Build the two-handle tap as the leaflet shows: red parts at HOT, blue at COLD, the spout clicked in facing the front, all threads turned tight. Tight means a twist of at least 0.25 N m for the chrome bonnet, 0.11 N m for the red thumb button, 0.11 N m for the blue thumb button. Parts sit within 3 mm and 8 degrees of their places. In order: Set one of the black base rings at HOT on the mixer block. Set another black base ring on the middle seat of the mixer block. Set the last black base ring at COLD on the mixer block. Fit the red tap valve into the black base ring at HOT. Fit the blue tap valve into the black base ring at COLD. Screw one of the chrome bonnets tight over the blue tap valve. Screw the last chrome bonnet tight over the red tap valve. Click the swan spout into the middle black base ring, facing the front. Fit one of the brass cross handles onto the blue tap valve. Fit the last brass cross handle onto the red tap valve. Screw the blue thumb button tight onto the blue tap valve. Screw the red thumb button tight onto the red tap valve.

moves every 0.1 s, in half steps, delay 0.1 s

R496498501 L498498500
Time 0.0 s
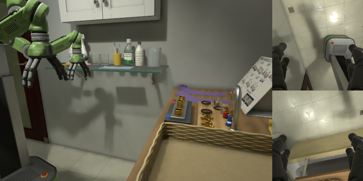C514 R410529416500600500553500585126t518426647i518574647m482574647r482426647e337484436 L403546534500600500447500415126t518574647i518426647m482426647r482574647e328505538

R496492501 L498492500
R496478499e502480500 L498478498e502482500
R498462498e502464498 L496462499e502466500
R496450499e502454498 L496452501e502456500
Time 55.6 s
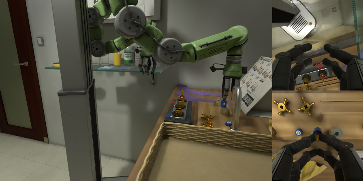C514 R603554432500600500533500594002t518491647i518509647m482504646r482494646e529503416 L517535501500600500564500577024t518520647i518480647m482480647r482520647e445501507

R392478485502586500500
R386482476500588502500
R384486474500592502500
R384490478500594502500
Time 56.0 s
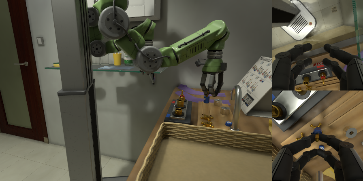C514 R579548429501600501586499551002t518491647i518509647m482504646r482494646e510509412 L516535501500600500564500577024t518520647i518480647m482480647r482520647e445501507

R383494480499590504500
R387496481499582504500
R399502481498568502500
R416510482500552502500
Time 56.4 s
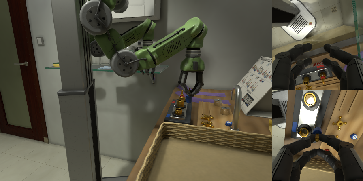C514 R555546425501600500600499490002t518491647i518509647m482504646r482494646e488512407 L516535501500600500564500577024t518520647i518480647m482480647r482520647e445501507

R445524487500530502500
R472532493498512502500
R489522498
R498508500500500502500
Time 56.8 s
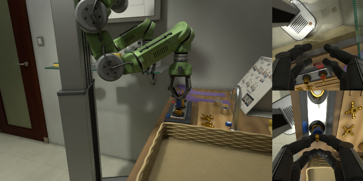C514 R545551423500600500596499471002t518491647i518509647m482504646r482494646e476515404 L516535501500600500564500577024t518520647i518480647m482480647r482520647e445501507

hold
hold
R498500498
R498504498
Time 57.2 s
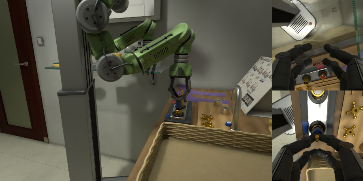C514 R545551423500600500596500471002t518491647i518509647m482504646r482494646e476515404 L516535501500600500564500577024t518520647i518480647m482480647r482520647e445501507

R500508500500502500500
R500510500
R500512500
R498512500
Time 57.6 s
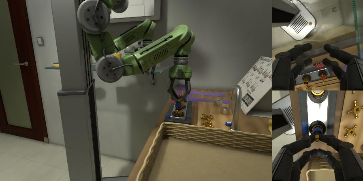C514 R545553423500600500595500470002t518491647i518509647m482504646r482494646e475516404 L516535501500600500564500577024t518520647i518480647m482480647r482520647e445501507

R498510500
R498510500500502498500
R500512500
R500512500
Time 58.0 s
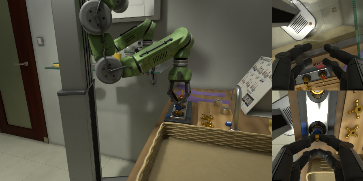C514 R545556423500600500595500470002t518491647i518509647m482504646r482494646e475517404 L516535501500600500564500577024t518520647i518480647m482480647r482520647e445501507

R500510500
R498510500
R498510498
R500510500
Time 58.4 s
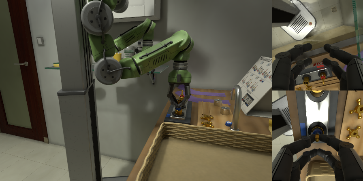C514 R545558423500600500595500469002t518491647i518509647m482504646r482494646e474518404 L516535501500600500564500577024t518520647i518480647m482480647r482520647e445501507

R500510500
hold
hold
hold
Rt500511495i500484493m500486492r500514493
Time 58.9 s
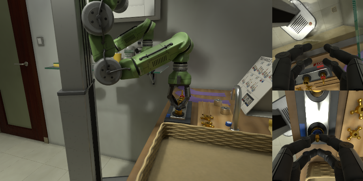C514 R545560423501600500595499469002t518491646i518509647m482504646r482494646e474519403 L516535501500600500564500577024t518520647i518480647m482480647r482520647e445501507

Rt500502499i500497499m500497499r500503499
Rt500499500i500501500m500501500r500499500
Rt500499500i500501500m500501500r500499500
Rt500498500i500501500m500501500r500498500
Rt500497500i500502500m500502500r500498500
Rt500493500i500507500m500510500r500493500
Rt500488500i500512499m500516500r500487500
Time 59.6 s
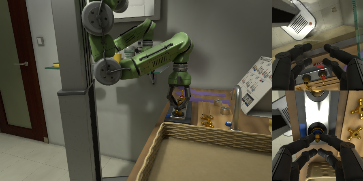C514 R545560423500600500595500469008t518488647i518512647m482507647r482491646e473519403 L516535501500600500564500577024t518520647i518480647m482480647r482520647e445501507

Rt500485500i500515499m500519500r500483500
Rt500488500i500513500m500516500r500485500
Rt500494500
hold
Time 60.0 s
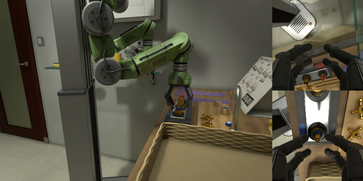C514 R545560423500600500595500469034t518474647i518524646m482523647r482477647e473519403 L516535501500600500564500577024t518520647i518480647m482480647r482520647e445501507

hold
hold
R500492498500500502500
R500474498
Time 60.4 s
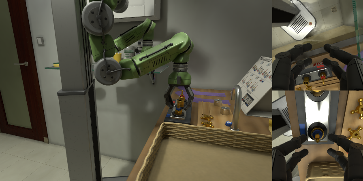C514 R545560423500600500595500469044t518470647i518530647m482530647r482470647e474519403 L516535501500600500564500577024t518520647i518480647m482480647r482520647e445501507

R507456503500498502500
R522444512500496500500
R544448521500490500500
R574466529500480500500
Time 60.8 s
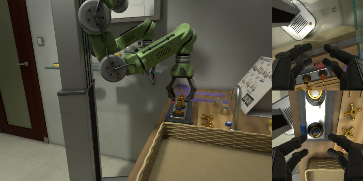C514 R548550424500600500596500472044t518470647i518530647m482530647r482470647e478516405 L516535501500600500564500577024t518520647i518480647m482480647r482520647e445501507

R600486537500472500500
R615500543500468500500
R621512541500466500500
R623516541502464498500
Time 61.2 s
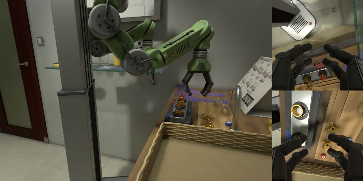C514 R570548432498600499600502492044t518470647i518530647m482530647r482470647e498512411 L516535501500600500564500577024t518520647i518480647m482480647r482520647e445501507

R619518542502462498500
R617522542502464498500
R611528539501468496500
R599534533501474496500
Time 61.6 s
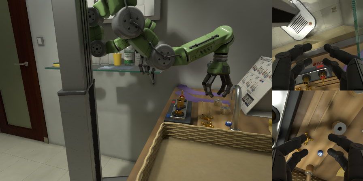C514 R595553441497600499598503518044t518470647i518530647m482530647r482470647e522508418 L517535501500600500564500577024t518520647i518480647m482480647r482520647e445501507

R576540527503482495500
R544544517503490495500
R517540505
R502522500
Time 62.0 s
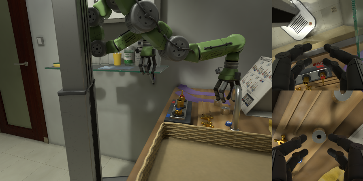C514 R609562446498600499595502530044t518470647i518530647m482530647r482470646e536500423 L517535502500600500564500577024t518520647i518480647m482480647r482520647e445501507

Re500484500
hold
R500500500
hold
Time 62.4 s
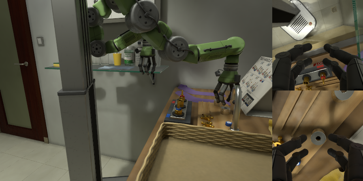C514 R609564446499600500596501530044t518470647i518530647m482530647r482470646e536501423 L516535501500600500564500577024t518520647i518480647m482480647r482520647e445501507

hold
hold
R498510498
R496524501
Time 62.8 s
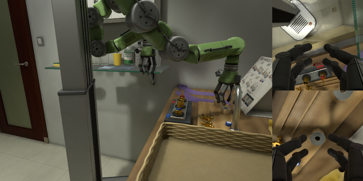C514 R609564446500600500596501530044t518470647i518530647m482530647r482470646e536501423 L517535501500600500564500577024t518520647i518480647m482480647r482520647e445501507

R496534501
R498540500
R498534500
R498524498
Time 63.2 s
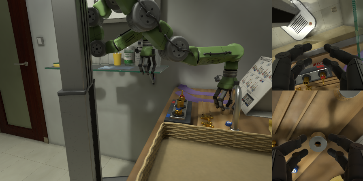C514 R609572447499600500596501530044t518470647i518530647m482530647r482470646e536501423 L516535501500600500564500577024t518520647i518480647m482480647r482520647e445501507

R498512498
hold
hold
hold
Rt500506500i500494500m500494500r500505500
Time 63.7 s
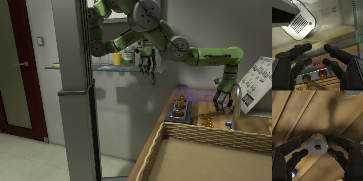C514 R609574447499600500596501529044t518470647i518530647m482530647r482470646e537501423 L516535501500600500564500577024t518520647i518480647m482480647r482520647e445501507

Rt500512500i500488500m500489500r500511500
R498500500500502500500t500513500i500488500m500488500r500512500
Ri500488500m500488500r500512500
R498498498t500502500i500498500m500499500r500501500
